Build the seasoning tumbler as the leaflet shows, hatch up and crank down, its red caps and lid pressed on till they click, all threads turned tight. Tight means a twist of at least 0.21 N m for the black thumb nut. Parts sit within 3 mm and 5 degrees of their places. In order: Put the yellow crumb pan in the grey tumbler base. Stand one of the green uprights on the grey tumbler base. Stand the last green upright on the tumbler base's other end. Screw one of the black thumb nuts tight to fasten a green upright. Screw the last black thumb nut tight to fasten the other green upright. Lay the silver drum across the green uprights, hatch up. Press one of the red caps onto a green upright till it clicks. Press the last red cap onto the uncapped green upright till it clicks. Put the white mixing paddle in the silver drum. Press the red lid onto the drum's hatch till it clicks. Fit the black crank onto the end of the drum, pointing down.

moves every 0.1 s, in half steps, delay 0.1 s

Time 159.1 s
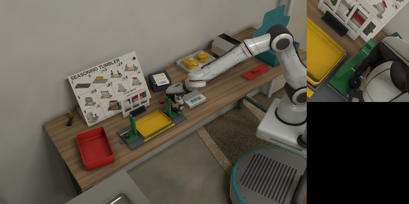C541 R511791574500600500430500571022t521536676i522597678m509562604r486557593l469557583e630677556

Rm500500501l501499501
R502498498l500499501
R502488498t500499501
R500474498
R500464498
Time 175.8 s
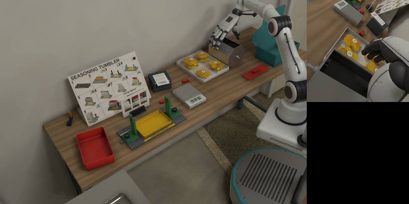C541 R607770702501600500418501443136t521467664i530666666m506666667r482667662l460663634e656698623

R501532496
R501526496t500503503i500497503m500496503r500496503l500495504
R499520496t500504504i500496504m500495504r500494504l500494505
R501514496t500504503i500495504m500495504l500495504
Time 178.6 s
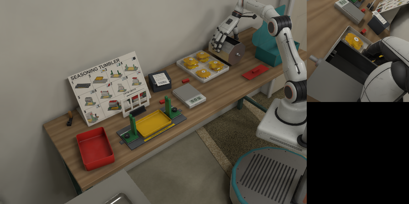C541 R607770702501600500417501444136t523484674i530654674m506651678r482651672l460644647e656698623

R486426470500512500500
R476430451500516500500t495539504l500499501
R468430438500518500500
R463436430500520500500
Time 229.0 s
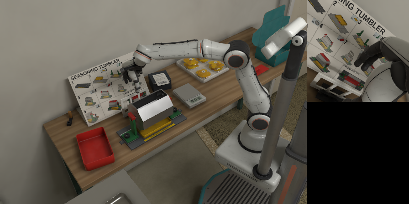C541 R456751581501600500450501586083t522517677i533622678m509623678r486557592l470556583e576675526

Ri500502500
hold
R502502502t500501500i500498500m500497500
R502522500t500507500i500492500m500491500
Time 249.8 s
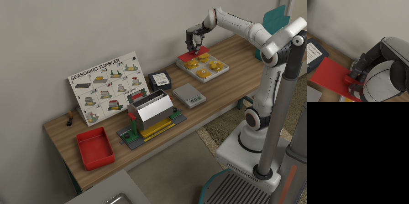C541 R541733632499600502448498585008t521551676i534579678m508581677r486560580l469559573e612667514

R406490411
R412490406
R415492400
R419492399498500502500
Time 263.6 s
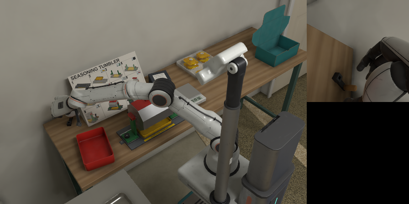C541 R365778557500582557400501499048t521518677i521614678m509562606r486557594l470556584e498698500

R504498499
hold
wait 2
R504496498
hold
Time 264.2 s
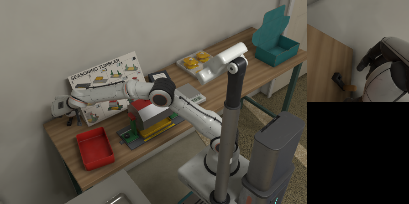C541 R365778557500582557400501498048t521518677i521614678m509562606r486557594l470556584e498698500

hold
hold
R493514495t500507500i500495500
R483530490t500513500i500489500
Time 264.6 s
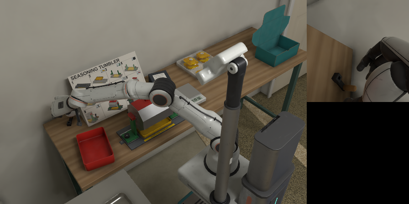C541 R365779556499582557400500498047t521519677i521613678m509562606r486557594l470556584e498699500

R481544494500502500500t500513500i500488500
R486544504t500511500i500489500
R491544511500500502500t500499500i500498500
R496540517t501508498i501491498m500500498r500500498l500500499
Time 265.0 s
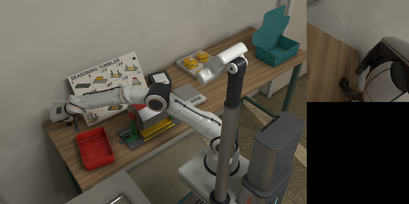C541 R361787556501582557400501500027t521533677i522601678m509562606r486557594l470556584e493704500

R500532516t500501500i500499500m499500500r499500500l500500501
R502524514t500503500i500498500m500500501
R503516512t499501501i499500501m500500501r500500501l500500501
R503512508t500503500i499497500
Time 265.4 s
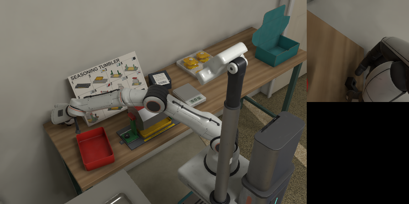C541 R360794559500582557400501499024t521535676i522599678m509561605r485557594l470556585e491708502

R502504504
Rt501510498i501490498m500500499r500500499l501500499
Rt502525493i503476493m500500496r500500496l501500496
Rt499500500i500499500m500501500r499500500l501500500
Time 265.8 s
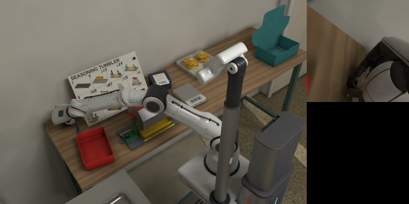C541 R360796560500582557400500499013t522542675i522592677m509561605r486557593l470556584e491709502

R504498499t500506499i500495499m500501498r500500498l500500498
R504502499t502519494i503481494m500500496r500501497l500501497
R504506499t504536486i506466486r500500496l501501496
R504508499t503529489i505472489m500500495r500500496l501501496
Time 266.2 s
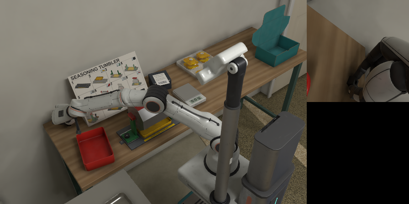C541 R360796560500582557400500499003t522549674i524586676m509562600r486557589l470556580e491709503

R504498499t502523492i502477492m500500496r500501496l501501497
Rt503519494i500481493m500500496r500501496l500501497
Rm500500496r500501496l500501497
Rm500500496r500501496l500501497
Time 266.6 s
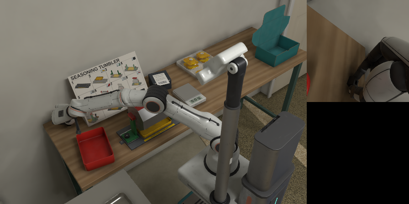C541 R360796560500582557400500499004t521549675i522586676m509562595r486558585l470558577e491710502

Rm500500496r500501496l500501497
hold
Rt503517495i502484495m500501497r499502498l500501498
Rm500502498
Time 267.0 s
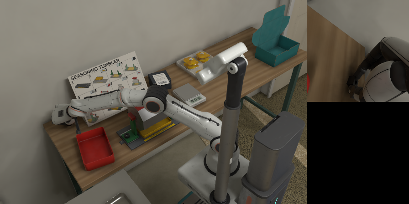C541 R360796560500582557400500499004t521548675i523586676m509562591r486559581l469559573e491710503

R504498499t503518494r499502499
Rt503520494i503481494
hold
hold
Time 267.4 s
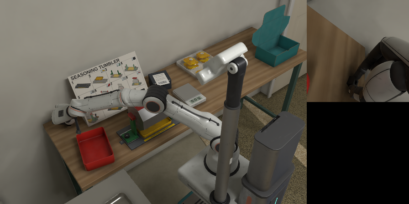C541 R360796560500582557400500499005t522549675i522586677m509564589r485561580l469560572e491709503

hold
R506484497
R507468493
R511460478496502501500
R521464461492504499500
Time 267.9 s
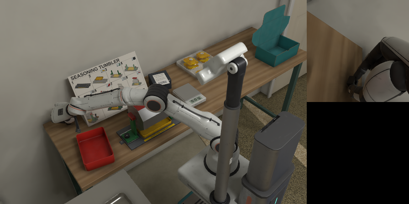C541 R361791558500583556400500500005t522549675i522586677m509564589r485561580l469560572e492706501

R534460447486506498500
R547452444479508497500
R568446447473512495500
R586442459467512492500
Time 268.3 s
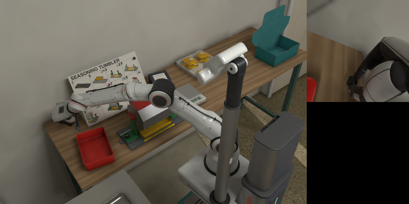C541 R371782546504590544400502506004t522549675i522586677m509564589r485561580l469560572e501695498

R603444483459514491500
R614454508452518488500
R619464533450520488500
R619470547448520488500
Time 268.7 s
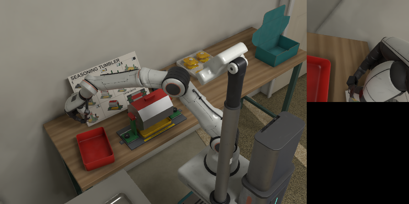C541 R395772545513598513402511516005t522549675i522586677m509564589r485561580l469560572e516683501

R618476560448524488500
R618482570450526490500
R614488574455528494500
R615492578457530497500
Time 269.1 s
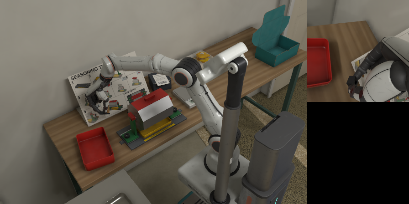C541 R420768557517595475407524527004t522549675i522586677m509564589r485561580l469560572e526680510

R617492580462534503500
R617494580467536506500
R619496578473536511500
R620498575478534515500
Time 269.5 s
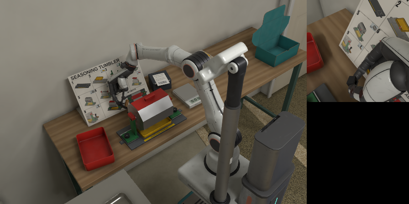C541 R440767570503587451414527542004t522549675i522586677m509564589r485561580l469560572e535678515

R622498571482534520500
R622500569485534524500
R623502561489532528500
R628504552494532531500
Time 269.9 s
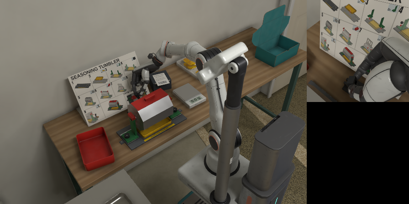C541 R468766587470577443424518563004t522549675i522586677m509564589r485561580l469560572e551674516

R634506537496530531500
R636508523496526531500
R633510497498520529500
R623512470497516525500
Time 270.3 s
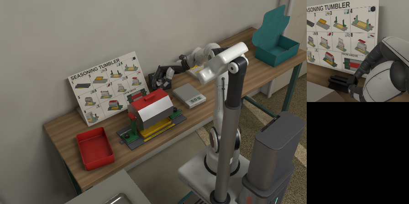C541 R492766592444566450436503576004t522549675i522586677m509564589r485561580l469560572e560672514

R602512449498512518500
R581510437498506512500
R561508438499500506500t501519494i503480493r500501499
R540508449
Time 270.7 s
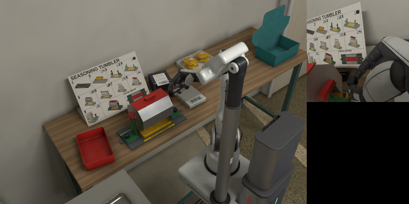C541 R512768582431558456444495583004t522549675i522586677m509564589r485561580l469560572e567670507

R521504471
R507502489
hold
hold
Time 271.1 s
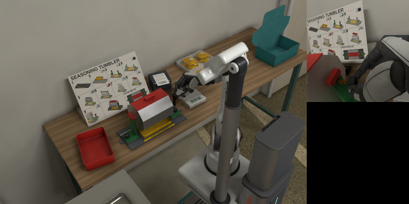C541 R515769576431557455443495582005t521549675i522586677m509564589r486561579l469560572e568669503

hold
hold
R502502500
hold
hold
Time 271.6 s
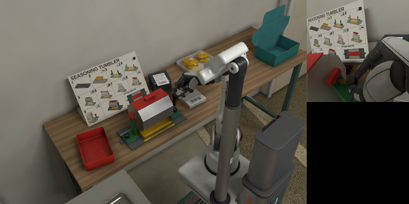C541 R515769576432557455442496582005t521549675i522586677m509564589r486561579l469560572e568669504

R504500499
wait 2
R502500498
R500500498
R498500496498500502500
R498500496
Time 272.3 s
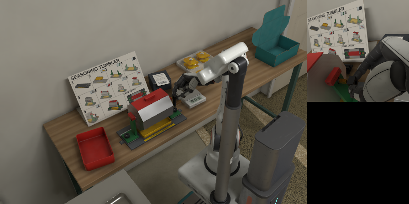C541 R515769576432557455442496581005t521549675i522586677m509564589r486561579l469560572e568669504

R496500497
R495500495
R495500493
R495500493
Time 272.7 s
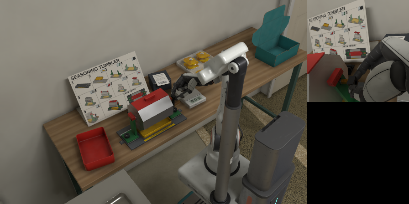C541 R513769575431557454442496581005t521549675i522586677m509564589r486561579l469560572e567669503

R493498495
R493498495
R506500501t503519494
hold
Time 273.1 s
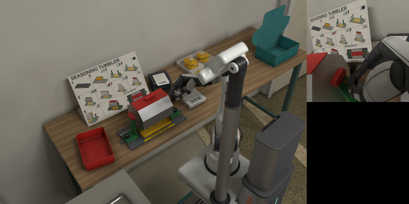C541 R511769574431557454442496581005t521549675i522586677m509564589r486561579l469560572e567669502

hold
hold
hold
hold
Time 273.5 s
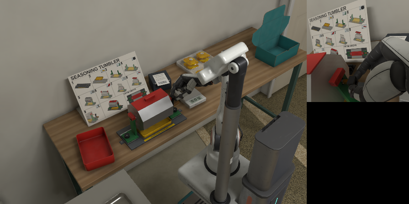C541 R513769574431557454442496582005t521549675i522586677m509564589r486561579l469560572e567669503

hold
R509500505
R515500508
R517500510
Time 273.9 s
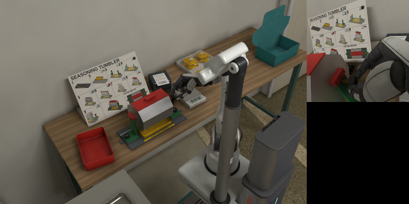C541 R513769575431557454442496582005t521549675i522586677m509564589r486561579l469560572e568669503

R515500508
hold
hold
hold
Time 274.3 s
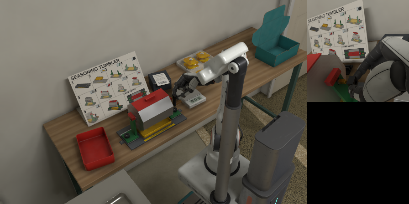C541 R515769576431557454442496582005t521549675i522586677m509564589r486561579l469560572e568669504

R502500498502500502500
R499500496502502504500
R498500496505502505500
R497500494505500505500
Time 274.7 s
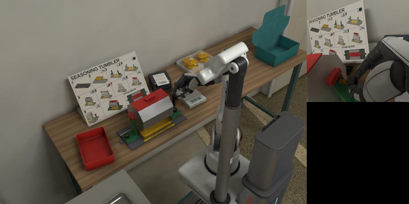C541 R515769576430556456443494582005t521549675i522586677m509564589r486561579l469560572e568669504

R497500494502500504500
R495500495
R495498493
R495498493
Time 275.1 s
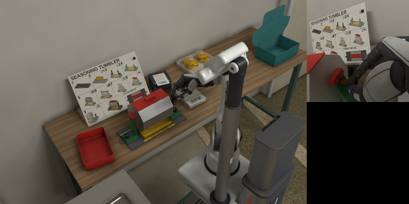C541 R513769574429555457443491582005t521549675i522586677m509564589r486561579l469560572e568669503

R493500493
R493500495
R495500495
R495500495
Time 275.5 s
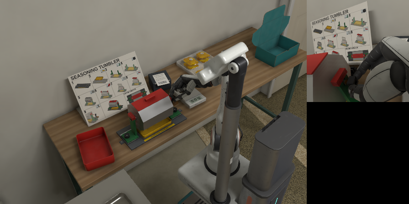C541 R511769573429556457443491582005t521549675i522586677m509564589r486561579l469560572e567669502

R495500493
R495500493
R495500495
hold
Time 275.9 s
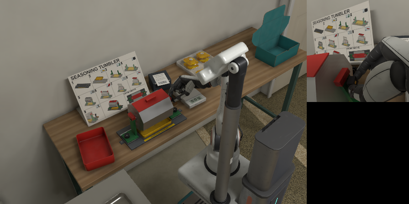C541 R509769572429555457443491582005t521549675i522586677m509564589r486561579l469560572e567669501

hold
hold
Rt502514496i502485495
Rt501505499i501495499
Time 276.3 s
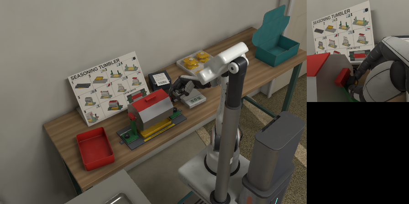C541 R509769572429555457443491582005t521549675i522586677m509564589r486561579l469560572e567669501

Rt500499500i500501500
Rt500499500i500501500
Rt500498500i500502500
Ri500502500
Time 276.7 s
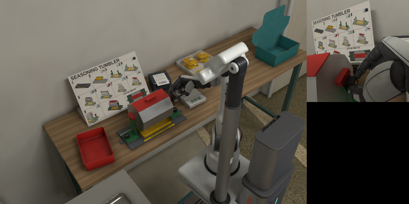C541 R509769572429555457443491582008t521547676i522588677m509564589r486561579l469560572e567669501

Rt500499500
hold
R504498499t500496500m500500503r500499502l500499502
R508488503t500495501i499502501m500498510r500497509l501497507
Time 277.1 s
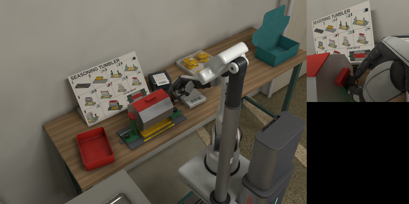C541 R509769572429555457443491582010t521545676i522590677m509564589r486561580l469559573e567669501

R513478506m500499507r500498506l501498505
R517470508t500497501i499502501m499499510r500496506l501498508
R519466508m499500507r500497505l501499506
R517466508m499500507
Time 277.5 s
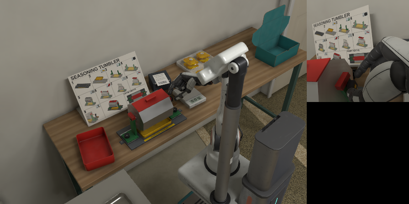C541 R512763573429556457443491582016t521540677i521593678m509561601r486556589l469556582e567668498

R513466508r500500503
R506472503m500500503r500501502l501500501
R500478498r500501502
R498488496r500501502
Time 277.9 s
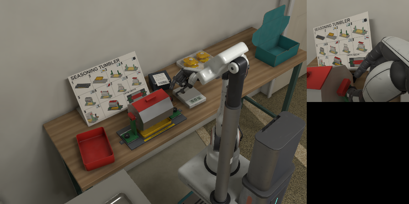C541 R513757574429556457443491582016t521540677i521593678m509561605r486556592l470556584e566667494

Ri501500500
Rm499501500
hold
R504500499
Rt500494501i500508502m499500506
Rt500478503i501523503m498505529
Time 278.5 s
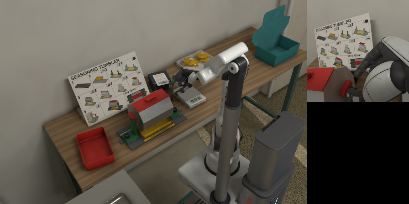C541 R513756574429556457443491582016t521540677i523593679m508562605r486557593l470556584e566667494

Rt500459501i506541501m498534559
Rt500454498i511544497m500567562
Rt501466496m502579540
Ri506514496m500553512
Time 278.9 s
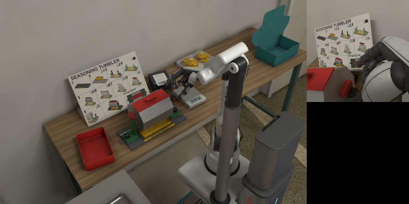C541 R513756574429555457443491582110t521494678i531641679m507610674r486557593l470556584e566667494

Ri502504499m501525501
Rm500508499
hold
hold
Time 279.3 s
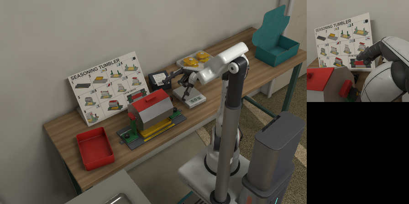C541 R513756574429555457443491582136t522485675i535648677m508649678r486557593l470556584e566667494

R500494502502500500500t500503501i499498501m501499500
R485470510505500495500t499511501i499492501m501493500
R466442516511502491500t499516501i499486501m501488500
R441424515516504484500t500513500i500491499m500488500
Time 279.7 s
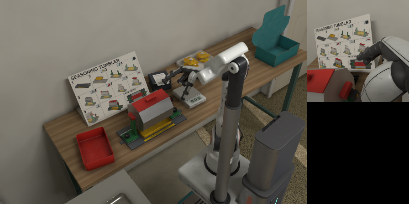C541 R510752576430558458443490582129t521492677i533640680m509645678r486557593l470556584e565667489

R425420512520506479500t500511500m500488500
R410424503521508473500t500512500i500495499m500488500
R404434494520508469500t500514500i500489500m500488500
R405446484521508471500t500506500i500487500m500488500
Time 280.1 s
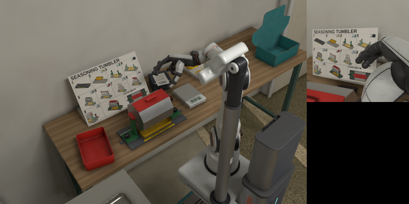C541 R495739578440573468444490582105t521506677i534633678m509631678r486557593l470556584e565667476

R410458477521508475500t500504500i500488500m500495500
R418470474519508477500t500503500i500495500m500495500
R428478473518506480500t500501500i500499500m500499500
R434486470516504482500t500509500i500496500m500494500r500501498l500500498
